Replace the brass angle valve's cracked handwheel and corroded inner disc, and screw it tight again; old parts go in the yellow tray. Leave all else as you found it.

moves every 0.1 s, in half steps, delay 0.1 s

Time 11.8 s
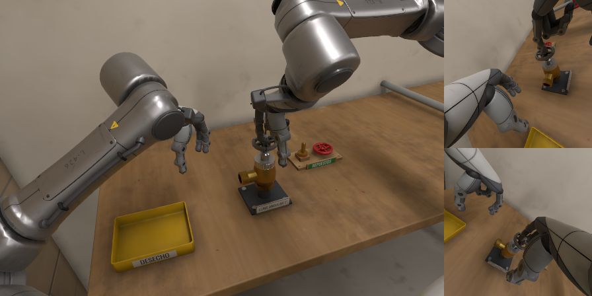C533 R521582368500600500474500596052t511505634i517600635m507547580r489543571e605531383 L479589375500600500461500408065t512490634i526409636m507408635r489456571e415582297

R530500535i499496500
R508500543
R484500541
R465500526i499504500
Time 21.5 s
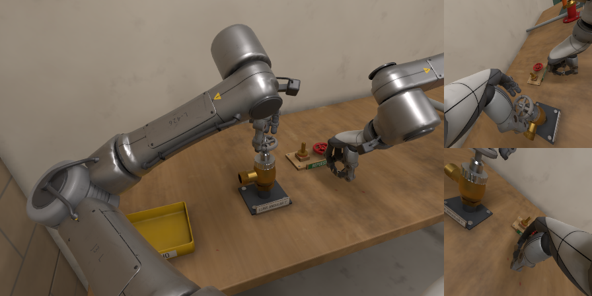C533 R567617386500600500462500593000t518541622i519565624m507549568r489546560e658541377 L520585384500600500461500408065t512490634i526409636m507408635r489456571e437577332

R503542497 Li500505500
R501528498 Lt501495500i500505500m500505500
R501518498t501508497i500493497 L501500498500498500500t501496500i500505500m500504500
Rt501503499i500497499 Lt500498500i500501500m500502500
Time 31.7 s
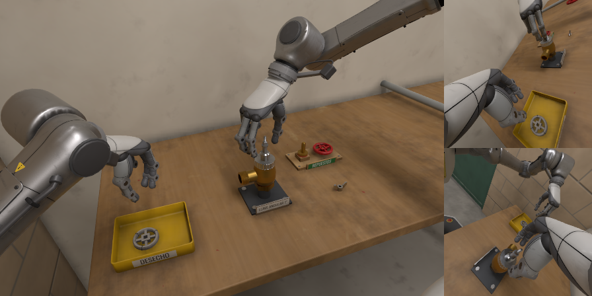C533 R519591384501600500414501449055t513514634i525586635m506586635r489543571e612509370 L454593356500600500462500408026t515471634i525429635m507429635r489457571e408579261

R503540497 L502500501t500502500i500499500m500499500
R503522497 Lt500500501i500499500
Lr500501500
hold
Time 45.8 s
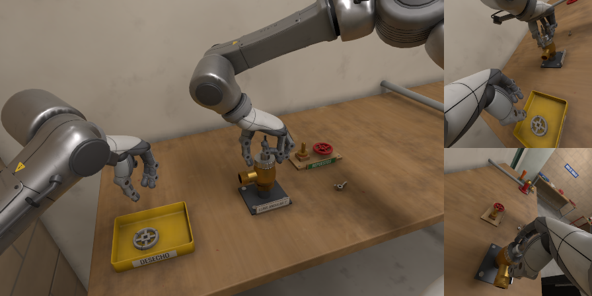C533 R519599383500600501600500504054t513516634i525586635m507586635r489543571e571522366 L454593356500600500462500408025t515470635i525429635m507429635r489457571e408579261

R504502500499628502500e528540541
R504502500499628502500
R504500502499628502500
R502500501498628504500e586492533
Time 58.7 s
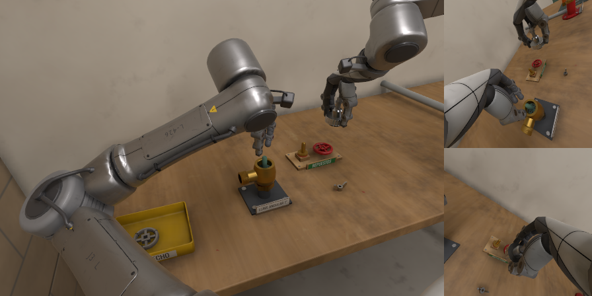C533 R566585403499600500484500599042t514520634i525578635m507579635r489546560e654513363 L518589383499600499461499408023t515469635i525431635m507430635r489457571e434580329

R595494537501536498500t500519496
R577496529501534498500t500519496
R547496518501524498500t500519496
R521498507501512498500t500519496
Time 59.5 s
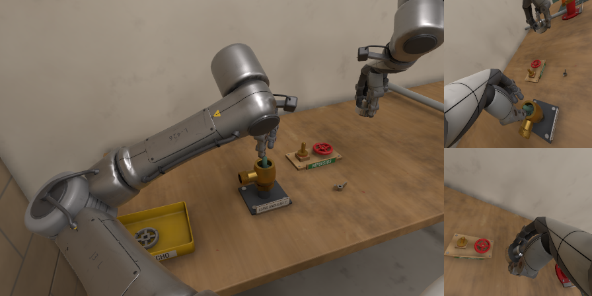C533 R588585412500600500514500599042t514520634i525578635m507579635r489546560e665516358 L519591383500600500460500408023t515469635i525431635m507430635r489457571e435581330

Rt500519496 L501504498
Rt500519496 L501522498
Rt500519496 L499540497
Rt500519496 L499540497
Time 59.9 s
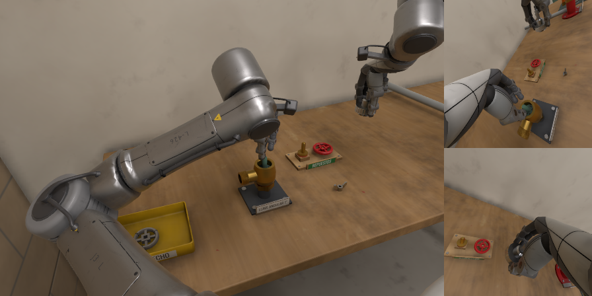C533 R588584412500600500514500599042t514520634i525578635m507579635r489546560e665516358 L519594383500600500460500408023t515469635i525431635m507430635r489457571e435582330

Rt500519496 L499528497t500497500i500502500m500502500
Rt500519496 L502514496t501494500i500505500m500504500
Rt500519496 Li500505500m500505500
Rt500519496 L501500498500498500500t501495500i500505500m500505500
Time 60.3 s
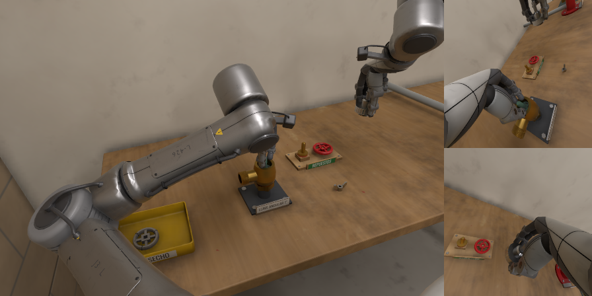C533 R588584412500600500514500599042t514520634i525578635m507579635r489546560e665516358 L519599383500600500460500408016t516465635i525434635m507433635r489457571e435587329

Rt500519496 Lt501495500i500505500m500505500
Rt500519496 L499500497500498500500t501495500i500505500m500505500
Rt500519496 L499500497t501495500i500506500m500505500
Rt500519496 Lt500499500i500503500m500501500
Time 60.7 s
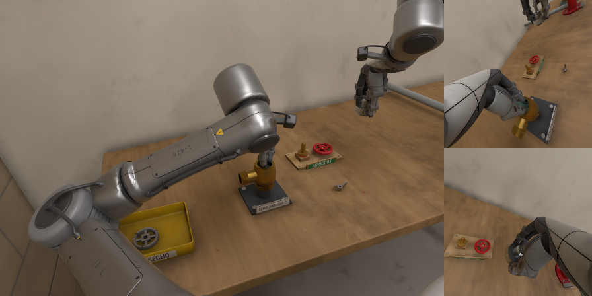C533 R588584412500600500514500599042t514520634i525578635m507579635r489546560e665516358 L519599383500600500462500408005t517460635i526439636m507438636r489457571e435587329

Rt500519496 Lt501493497i499503498m499503498r500500499
Rt500519496 Lt501487495i498505497m499505497r500500497
Rt499519496 Lt501486495i498506497m499506497r500500497
Rt499519496 Lt501490497i499505498m500505498r500500497
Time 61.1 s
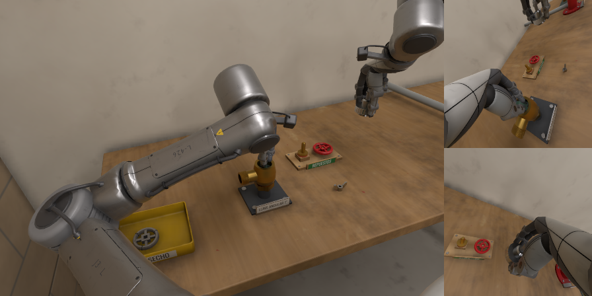C533 R588584412500600500514500599042t514520634i525578635m507579635r489546560e665516358 L519599383500600500462500408002t517458634i525440635m506439635r489457569e435587329

Rt499519496 Lt500491497r500500497
Rt499519496 L499498497t500491497r500500497
Rt499519496 Lt500491497r500500497
Rt499519496 Lt500491497r500499497
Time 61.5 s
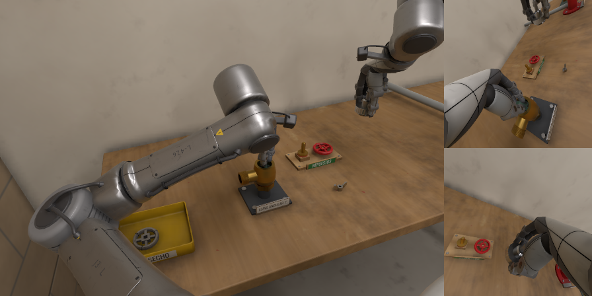C533 R588584412500600500514500599042t514520634i525578635m507579635r489546560e665516358 L519599383500600500462500408002t517458634i526440635m506439635r489457566e435587329

Rt499519496 Lt500491497r500499497
Rt499519496 Lt500491497r500499497
Rt499519496 Lt500491497r500499498
Rt499519496 L499496497t500491497
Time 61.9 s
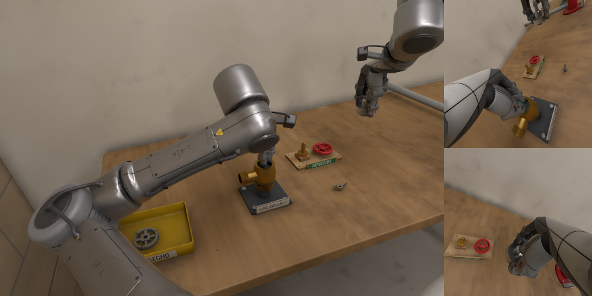C533 R588584412500600500514500599042t514520634i525578635m507579635r489546560e665516358 L519599383500600500462500408002t517458634i526440635m507439635r489456562e435587329

Rt499519496 L499492497t500491497r500498499
Rt499519496 L499484497t500491497
Rt499519496 L501474498t500491497
Rt499519496 L501460498t500491497
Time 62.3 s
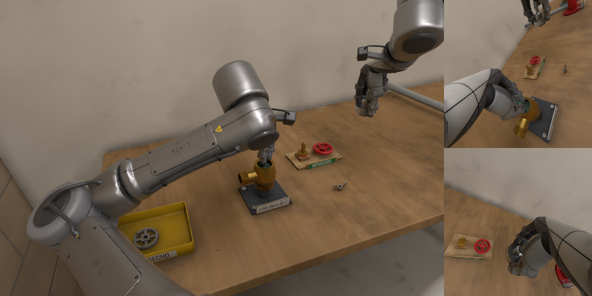C533 R588584412500600500514500599042t514520634i525578635m507579635r489546560e665516358 L519597383500600500462500408002t517458634i526440635m507439635r489454561e435586329

Rt499519496 L501446498t500490496i499506498
Rt499519496 L484446491t500488496m500506497
Rt499519496 L459456480t500487496i498507498
Rt499519496 L429474467t500486495i498507497m500507496
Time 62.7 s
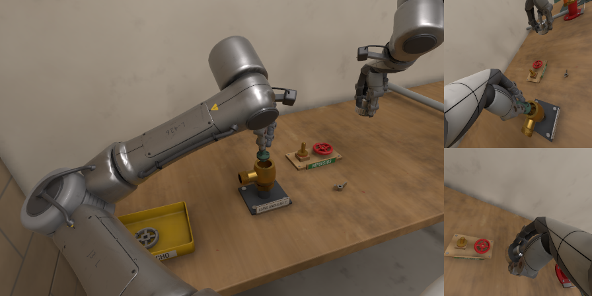C533 R588585412500600500514500599042t514520634i525578635m507579635r489546560e665516358 L517587382500600500462500408002t517458634i526441635m507439635r489453561e435579330

Rt499519496 L413490460t500486495i498508497e443504427
Rt499519496 L404504454t500486495e438516412
Rt499519496 L404514454t500486495
Rt499519496 L406524455t500487495
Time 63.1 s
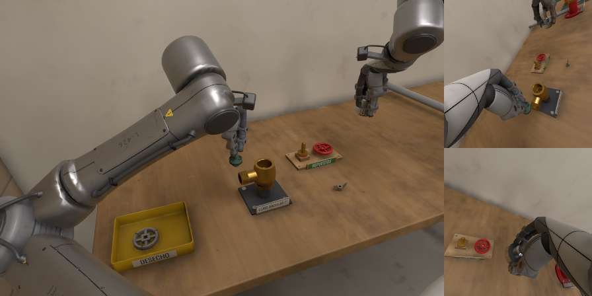C533 R588584412500600500514500599042t514520634i525578635m507579635r489546560e665516358 L499586375500600500462500408001t517458634i526441635m507439635r489453561e424579316

Rt499519496 L410532456t500487495
Rt499519496 L412540457500502500500t499487495
Rt499519496 L414544458t499486495m499507497
Rt499519496 L415548459t499486495
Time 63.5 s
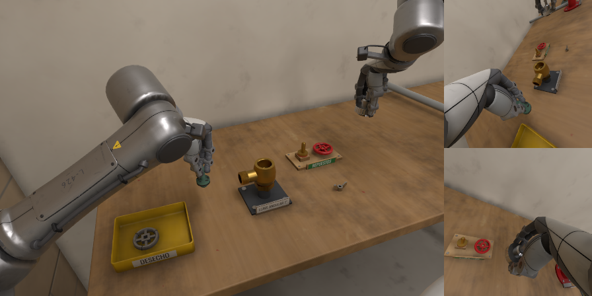C533 R588584412500600500514500599042t514520634i525578635m507579635r489546560e665516358 L481593366500600501461501408001t517458634i526441635m507439635r489453561e413583293

Rt499519496 L419550460t499487495
Rt499519496 L430544465t499487495
Rt499519496 L446534474t499487495
Rt499519496 L466522483t499487495
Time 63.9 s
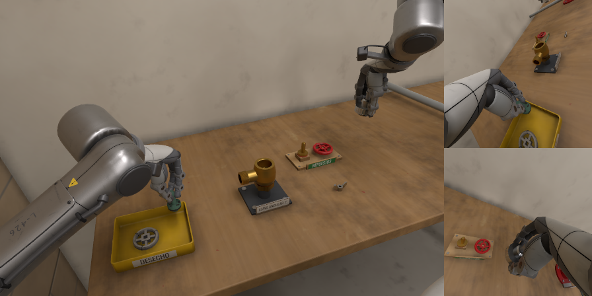C533 R588584412500600500514500599042t514520634i525578635m507579635r489546560e665516358 L465602359501600501461501408001t517458634i526441635m506440635r489453561e409584270

Rt499519496 Lt499487495
Rt499519496 L497500497499500502500t499487495
Rt499519496 Lt499487495
Rt499519496 Lt499487495
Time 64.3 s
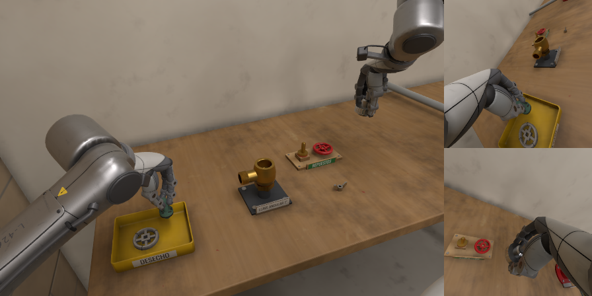C533 R588584412500600500514500599042t514520634i525578635m507579635r489546560e665516358 L462604358500600500461500408001t517458634i526441635m506440635r489453561e408584264

Rt499519496 L503508499t499487495
Rt499519496 L503522499t499487495
Rt499519496 L503534499t499487495
Rt499519496 L502536496t498487496e503530497
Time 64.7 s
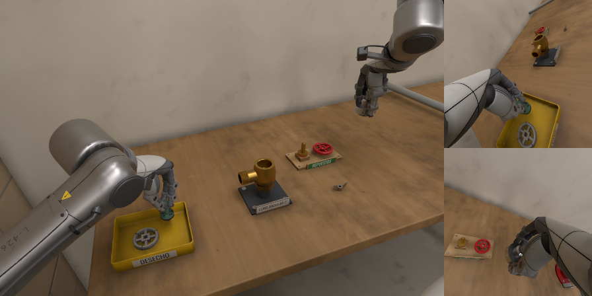C533 R588584412500600500514500599042t514520634i525578635m507579635r489546560e665516358 L462607358500600500461500408001t517458634i526441635m506440635r489453561e408585264

Rt499519496 L502538496t498487496e504532495
Rt499519496 L501538498t498487495e503528493
Rt499519496 L501532498t498487495
Rt499519496 L503524499t498487495
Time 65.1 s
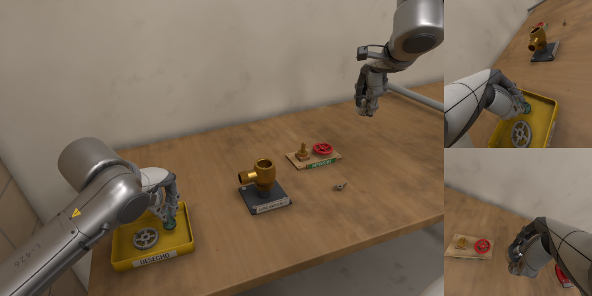C533 R588584412500600500514500599042t514520634i525578635m507579635r489546560e665516358 L462615358500600500461500408001t517458634i526441635m506440635r489453561e409591263

Rt499519496 L501512498t499494498i499503499m500503499
Rt499519496 Lt500500501i500499500m500499500
Rt499519496i499491498 Lt500501500
Rt499519496 L501500498500498500500
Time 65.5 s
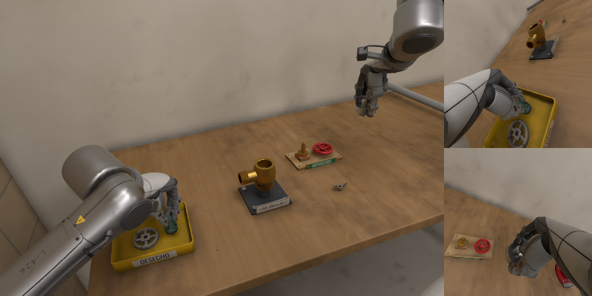C533 R588584412500600500514500599042t514520634i525578635m507579635r489546560e665516358 L462617358500600500461500408004t517459635i526440635m506439635r489453561e409593262

Rt499519496 Lt500501500i500499500m500499500
Rt499519496m499490497 Lt500501500
Rt499519496 Lt499505500i500494500m500494500r500501501
Rt499519496 Lt499508500i500490500m500490500r500502505
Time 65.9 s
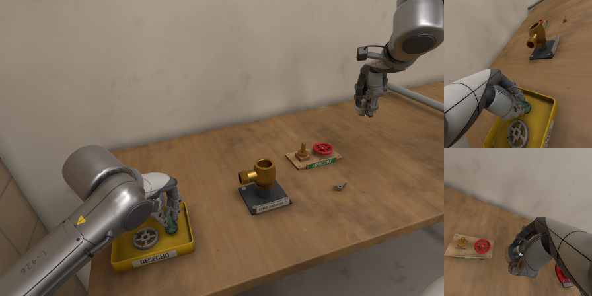C533 R588584412500600500514500599042t514520634i525578635m507579635r489546560e665516358 L462618358500600500461500408007t517460634i526438635m506437635r489453561e409593262

Rt499519496 Li499491500r500503507
Rt499519496 Lt499505500i499496500m500497500r500502507
Rt499519496 Lr500501505
Rt499519496 L501496498i500501500r500500503
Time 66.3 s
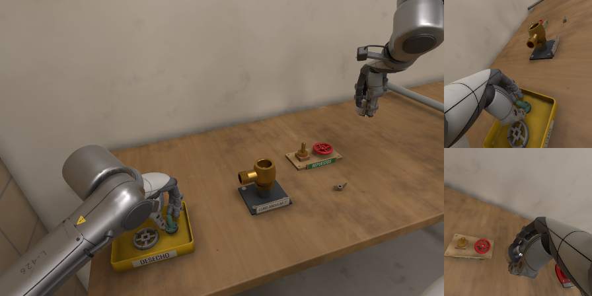C533 R588584412500600500514500599042t514520634i525578635m507579635r489546560e665516358 L462618358500600500461500408023t516468634i526429635m506428635r489457567e409593262

Rt499519496 L501488498m501501500r500500502
Rt498519496 L501476498
Rt498519496 L501466498
Rt498519496 L506456501
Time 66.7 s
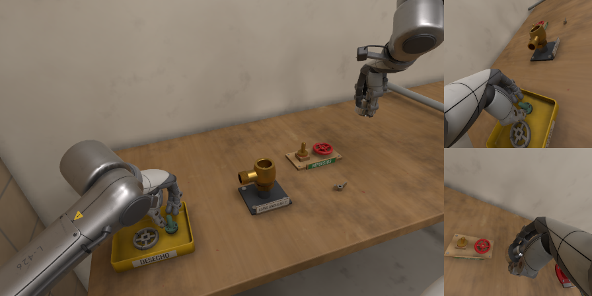C533 R588584412500600500514500599042t514520634i525578635m507579635r489546560e665516358 L462614358500600500461500408023t515469634i526430635m507430635r489457571e409591262

Rt498519496 L518446510
Rt498519496 L536444522
Rt498519496m500490497 L561448540
Rt498519496 L580456552
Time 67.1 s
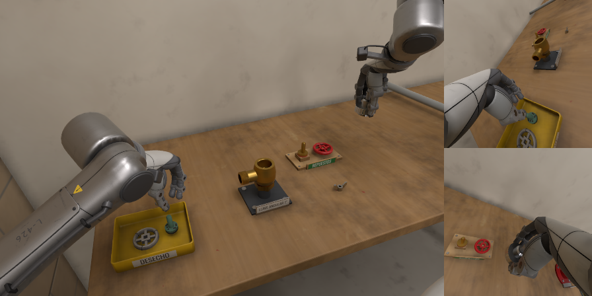C533 R588584412500600500514500599042t514520634i525578635m507579635r489546560e665516358 L467604361500600500462500408023t515469634i526430635m507430635r489457571e409587269

Rt498519496 L588462558
Rt498519496 L590470559
Rt498519496 L592476560
Rt498519496 L592482560
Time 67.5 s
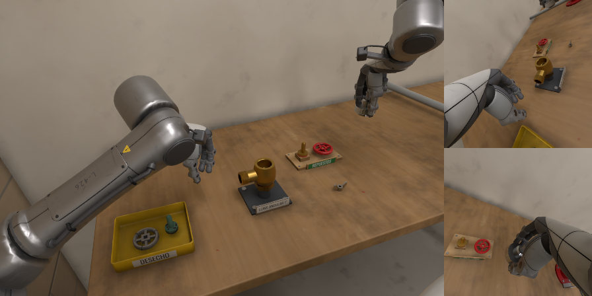C533 R588584412500600500514500599042t514520634i525578635m507579635r489546560e665516358 L485597373500600499461499408023t515469634i526430635m507430635r489457571e414586295

Rt498519496 L592488560
Rt498519496 L594494561
Rt498519496 L594498561503502499500
Rt498519496 L594500561
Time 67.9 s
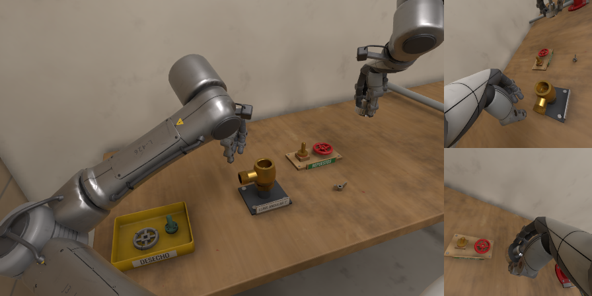C533 R588584412500600500514500599042t514520634i525578635m507579635r489546560e665516358 L504594386500600499461499408023t515469634i526430635m507430635r489457571e426585318

Rt498519496 L591502562
Rt498519496 L591506562
Rt498519496 L592512560
Rt498519496 L592518560
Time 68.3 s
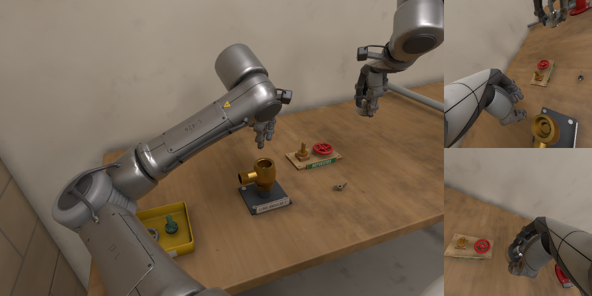C533 R588584412500600500514500599042t514520634i525578635m507579635r489546560e665516358 L523595399500600499461499408023t515469634i526430635m507430635r489457571e441585335

Rt498519496 L590524559
Rt498519496 L587530560
Rt498519496 L584536557
Rt498519496 L578536552
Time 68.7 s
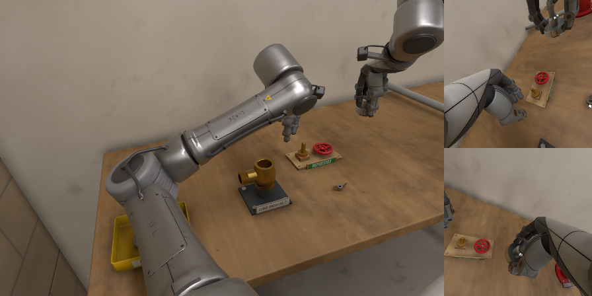C533 R588584412500600500514500599042t514520634i525578635m507579635r489546560e665516358 L539599410499600499461499408023t515469634i526430635m507430635r489457571e459585347

Rt498519496 L561532540
Rt498519496 L540524528
Rt497519496 L518512514
Rt497519496
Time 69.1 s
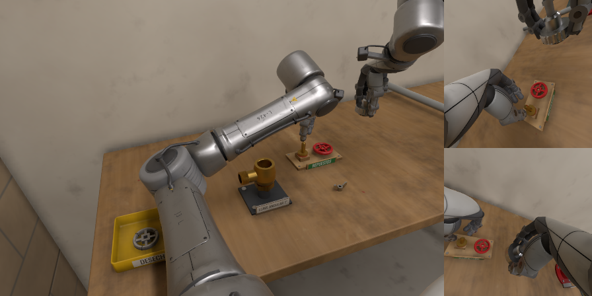C533 R588584412500600500514500599042t514520634i525578635m507579635r489546560e665516358 L553605419499600499461499408023t515469634i526430635m507430635r489457571e472587353

Rt497519496
Rt497519496
Rt497519496
Rt497519496
Rt497519496 L497500497
Rt497519496
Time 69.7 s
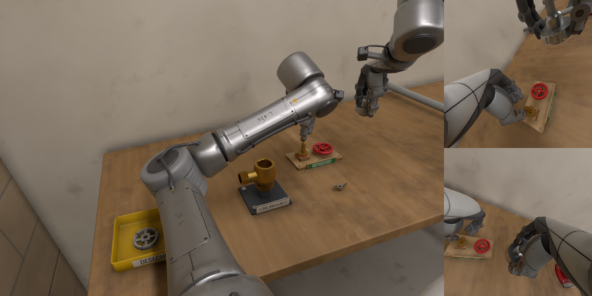C533 R588584412500600500514500599042t514520634i525578635m507579635r489546560e665516358 L553606420500600500461500408023t515469634i526430635m507430635r489457571e472587353

Rt497519496
Rt497519496 L498500499
Rt497519496
Rt497519496m500490497
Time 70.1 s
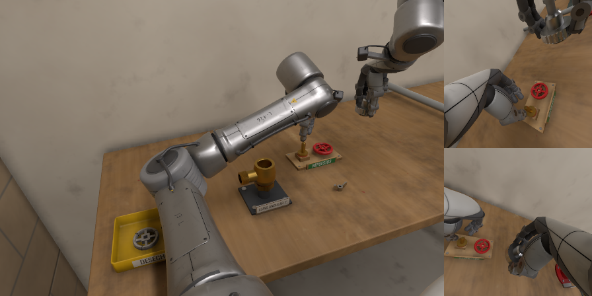C533 R588584412500600500514500599042t514520634i525578635m507579635r489546560e665516358 L553606420500600500461500408023t515469634i526430635m507430635r489457571e472587353

Rt497519496 L499508497
Rt497519496 L498520499
Rt497519496 L500532500
Rt497519496 L501538498
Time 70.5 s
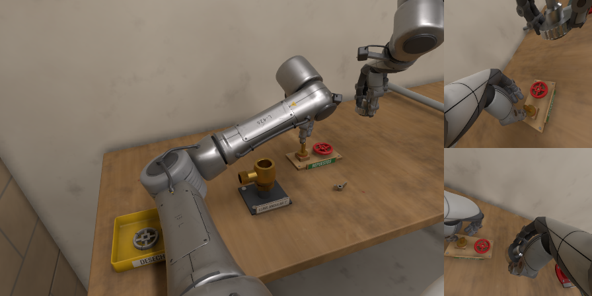C533 R588584412500600500514500599042t514520634i525578635m507579635r489546560e665516358 L553609420500600500461500408023t515469634i526430635m507430635r489457571e472589353

Rt497519496 L499534497
Rt497519496 L499526497t500499500i500501500
Rt497519496 L499514497t501495500i500504500m500504500
Rt497519496 Li500505500
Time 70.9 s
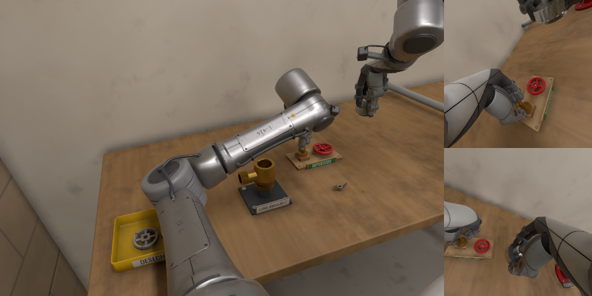C533 R588584412500600500514500599042t514520634i525578635m507579635r489546560e665516358 L553615420500600500461500408022t515468634i526430635m507430635r489457571e471593352

Rt497519496 Lt501495500i500505500m500505500
Rt497519496 L499498497499498502500t501496500i500505500m500505500
Rt497519496 Lt501496500i500505500m500505500
Rt497519496 Lt501496500i500505500m500505500
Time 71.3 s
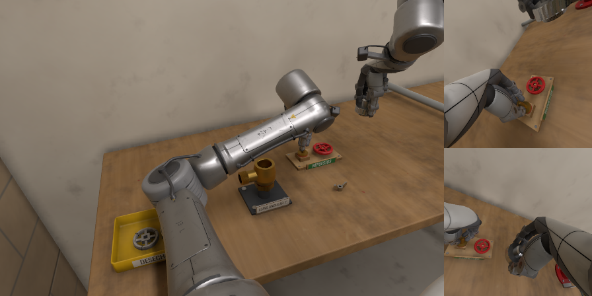C533 R588584412500600500514500599042t514520634i525578635m507579635r489546560e665516358 L553615420499600500461499408009t516462634i526437636m507437635r489457571e471593352

Rt497519496 Lt501496500i500506500m500505500
Rt497519496 L499500497t500501500i500500499m500505500
Rt497519496 Lt500497499i499503499m499501500
Rt497519496 Lt501490497i499505498m499502498r500500499
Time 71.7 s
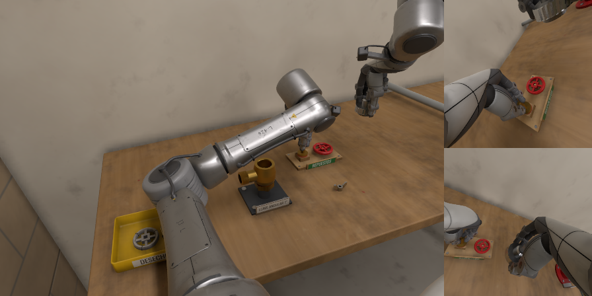C533 R588584412500600500514500599042t514520634i525578635m507579635r489546560e665516358 L553615420499600500462499408005t516462635i526439636m507441636r489457571e472593352

Rt497519496 Lt502486496i499507498m499503498r500500497
Rt497519496 L499496497t501488496m500503498
Rt497519496 L499492497t501488496i498507497m500504498r500500497
Rt497519496 L499486497t501489496r500500497
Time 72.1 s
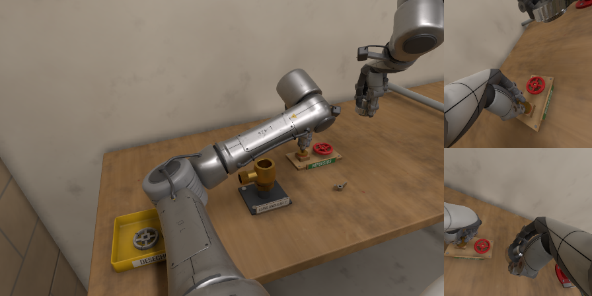C533 R588584412500600500514500599042t514520634i525578635m507579635r489546560e665516358 L553615420499600499462499408001t517458634i527440636m506442635r489457568e472593352

Rt497519496 L499482497t501489496r500500497
Rt497519496 L501474498t501489496i498508498r500500497
Rt497519496 L499468497t501488496m500505498r500499497
Rt497519496 L494456493t501487495i497509497m500506497r500499497
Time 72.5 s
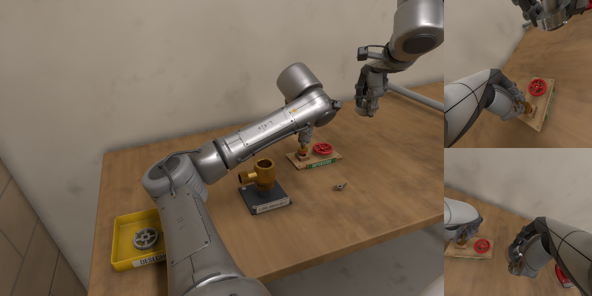C533 R588584412500600500514500599042t514520634i525578635m507579635r489546560e665516358 L553611420499600499462499408001t517458634i527440636m506442635r489457564e472591352

Rt497519496 L487444485t501486495i497510496
Rt497519496 L471436467t501486495r500499498
Rt497519496 L452434446t501486495
Rt497519496 L436436431t501486495r500498499
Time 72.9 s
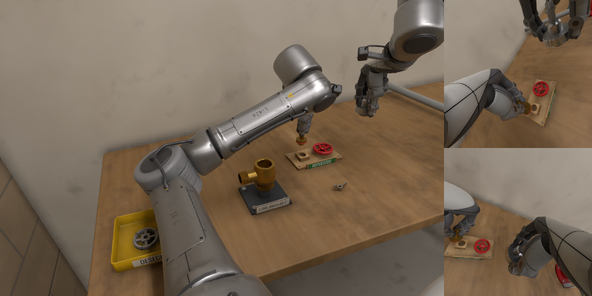C533 R588585412500600500514500599042t514520634i525578635m507579635r489546560e665516358 L549600416499600500462500408001t517458634i526440636m507442634r489455561e470585352

Rt497519496 L430442426t501486495
Rt496519496 L429452423498502499500t501486495
Rt496519496 L428462420t501486495i498509497
Rt496519496 L425478417t501486495
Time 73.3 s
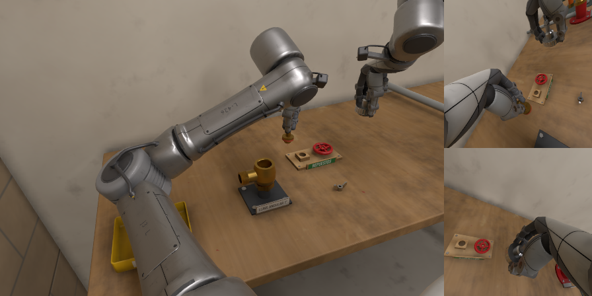C533 R588584412500600500514500599042t514520634i525578635m507579635r489546560e665516358 L535589401500600501461501408001t517458634i526440636m507442634r489454561e456582346

Rt496519496 L425492417t501486495
Rt496519496 L435504428497502501500t501486495
Rt496519496 L451506443t501486495
Rt496519496 L471504466t501486495
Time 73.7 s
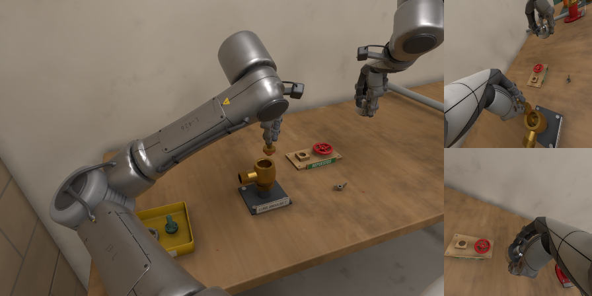C533 R588584412500600500514500599042t514520634i525578635m507579635r489546560e665516358 L521588386500600501460501408001t517458634i526440636m507442634r489454561e441583336

Rt496519496 L489502484t501486495
Rt496519496 Lt501486495
Rt496519496 Lt501486495
Rt496519496 Lt501486495
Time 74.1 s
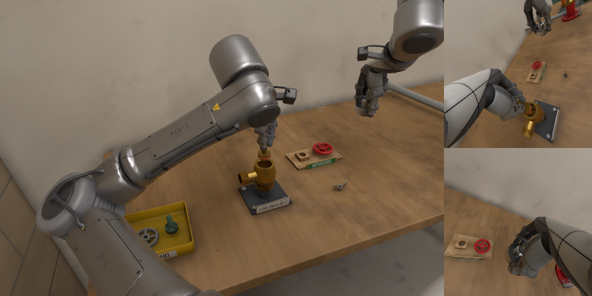C533 R588584412500600500514500599042t514520634i525578635m507579635r489546560e665516358 L519588383500600500460500408001t517458634i526440636m507442634r489454561e438583332

Rt496519496 Lt501486495
Rt496519496 L501502498t501486495
Rt496519496 L501506498t501486495
Rt496519496 L502508501t501486495
Rt496519496 L502510501t501486495
Rt496519496 L501512498t501486495
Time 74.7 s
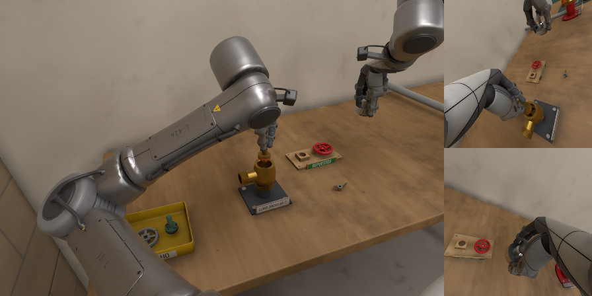C533 R588584412500600500514500599042t514520634i525578635m507579635r489546560e665516358 L519589384500600499460499408001t517458634i526440636m507442634r489454561e438584332

Rt496519496 L499512497t501486495
Rt496519496 L499512497t501486495
Rt496519496 L501512498t501486495
Rt496519496 L501512498t501486495
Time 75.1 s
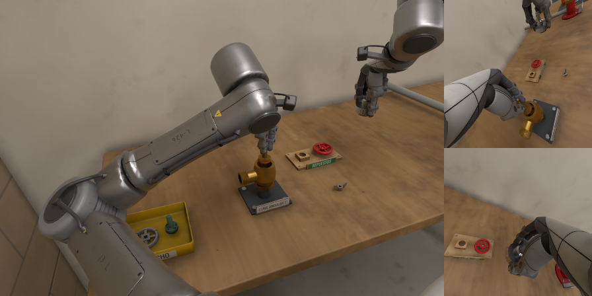C533 R588584412500600500514500599042t514520634i525578635m507579635r489546560e665516358 L519592384500600499460499408001t517458634i526440636m507442634r489454561e438586332

Rt496519496 L499510497503500499500t501486495
Rt496519496m500490497 L499510497t501486495
Rt496519496 L499512497t501486495
Rt496519496 L501512498t501486495
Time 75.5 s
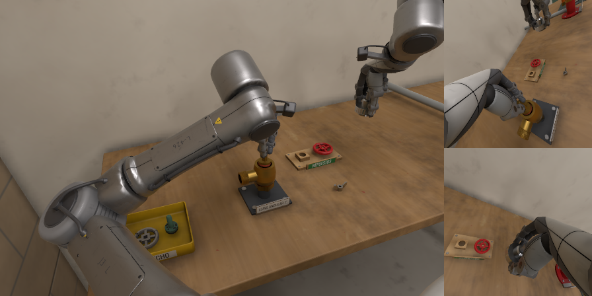C533 R588584412500600500514500599042t514520634i525578635m507579635r489546560e665516358 L519594384500600500460500408001t517458634i526440636m507442634r489454561e437588331

Rt496519496 L501510498t501486495
Rt496519496 L502510496t501486495
Rt496519496 L500512496t501486495
Rt496519496 L499512497t501486495
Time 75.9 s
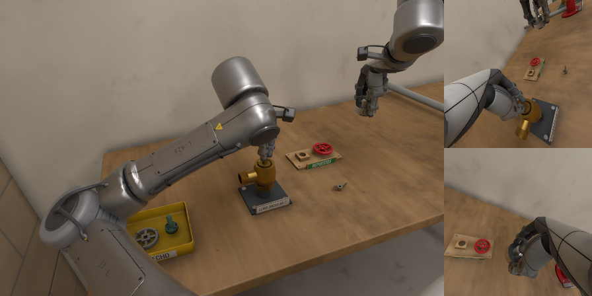C533 R588584412500600500514500599042t514520634i525578635m507579635r489546560e665516358 L519596384500600500460500408001t517458634i526440636m507442634r489454561e437589330

Rt496519496 L499512497t501486495
Rt496519496 L501512498t501486495
Rt496519496 L501510498t501486495
Rt496519496 Lt501486495
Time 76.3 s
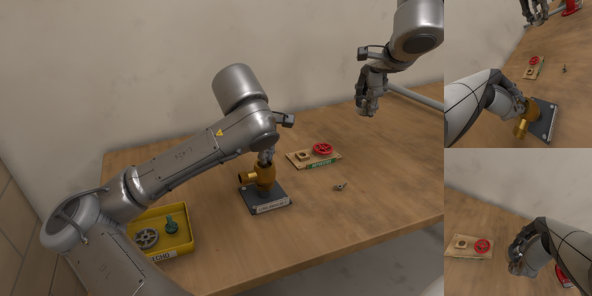C533 R588584412500600500514500599042t514520634i525578635m507579635r489546560e665516358 L519599384500600500460500408001t517458634i526440636m507442634r489454561e437591330

Rt496519496 Lt501485495
Rt496519496 Lt502485495
Rt496519496 Lt502485495
Rt496519496 L501500498t502485495
Rt496519496 Lt502485495
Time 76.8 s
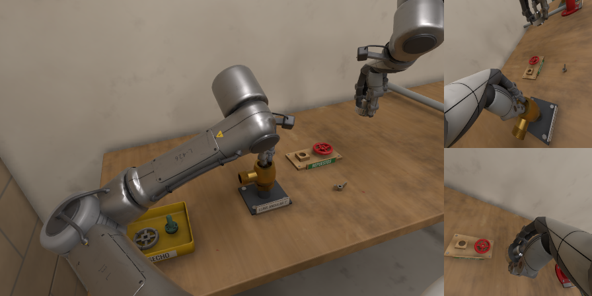C533 R588584412500600500514500599042t514520634i525578635m507579635r489546560e665516358 L519599384500600501460501408000t517458634i526440636m507442634r489454561e437592330

Rt496519496 Lt502485495
Rt496519496 Lt502485495
Rt496519496 Lt501489496i498507497m500504498
Rt496519496 L499502497t500496498i499502499m500501499
Rt496519496 L499504497500498500500t500501500i500499500m500499500
